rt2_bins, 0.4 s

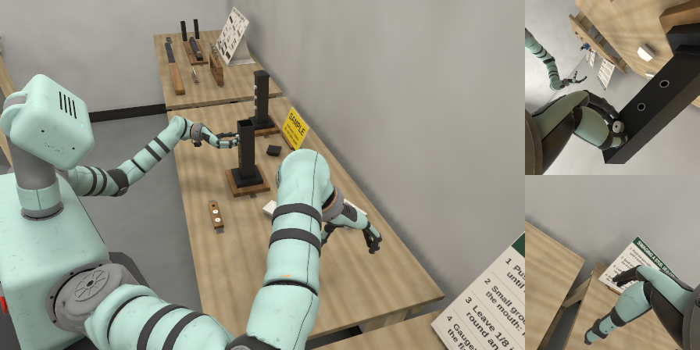R 492 -384 333, 0 0 -100, 77 -64 0, 81, tips 13 -10 103, 18 89 104, 3 90 105. L 663 230 206, 93 -38 1, 38 93 0, 26, tips 13 -20 105, 18 -59 106, 3 -58 106. Base. Camera 85 -630 850, 50 61 -61, 78 -63 1

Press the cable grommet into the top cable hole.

0 128 128 128 128 128 128 0 128 128 128 128 128 128 128 128 128 120 132 129 129 131 128 171 128 128 128 128 128 128 128 128 128 128 128 128
